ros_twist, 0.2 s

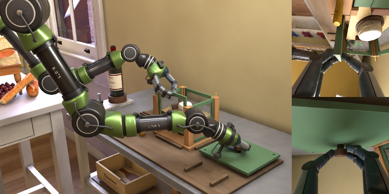R 673 -514 59, 73 17 -66, -22 98 0, 26, tips 0 -22 146, 12 22 147, -12 21 147. L 581 -246 219, -5 -77 -64, 100 -4 -3, 0, tips 0 9 145, 12 -7 146, -12 -7 147. Base. Camera -236 -1290 688, 52 78 -34, 82 -57 -6

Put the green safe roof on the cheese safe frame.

right_twist: {linear: {x: 0.000, y: 0.000, z: 0.000}, angular: {x: 0.00, y: 0.00, z: 0.00}}
right_gripper: {position: 0.010}
right_thumb: {thumb_x: 0.000, thumb_y: 0.049, thumb_z: -0.027}
right_index: {index_x: 0.000, index_y: -0.027, index_z: -0.017}
right_middle: {middle_x: 0.000, middle_y: -0.056, middle_z: -0.022}
left_twist: {linear: {x: 0.004, y: 0.002, z: -0.094}, angular: {x: 0.00, y: 0.00, z: 0.00}}
left_gripper: {position: 0.000}
left_thumb: {thumb_x: 0.000, thumb_y: 0.000, thumb_z: 0.000}
left_index: {index_x: 0.000, index_y: 0.000, index_z: 0.000}
left_middle: {middle_x: 0.000, middle_y: 0.000, middle_z: 0.000}
cmd_vel: {linear: {x: 0.000, y: 0.000}, angular: {z: 0.00}}
